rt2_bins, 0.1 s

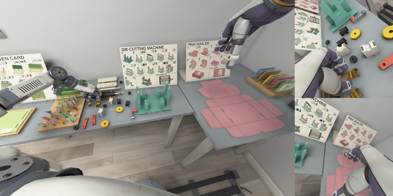R 481 -137 404, 0 0 -100, 100 0 0, 96, tips 15 -12 123, 21 106 124, 4 106 125, -13 107 122, -28 104 102. L 481 450 56, 0 0 -100, -46 89 0, 25, tips 15 -27 125, 21 -67 125, 4 -67 125, -12 -67 122, -28 -69 109. Base. Camera 129 19 540, 67 16 -72, 23 -97 0

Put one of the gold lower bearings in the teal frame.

0 128 128 128 128 128 128 0 128 128 128 128 128 128 128 128 128 128 128 128 128 128 128 130 127 128 128 128 123 188 128 128 128 128 128 128 128 128 128 128 128 128 128 128 128 128 128 128
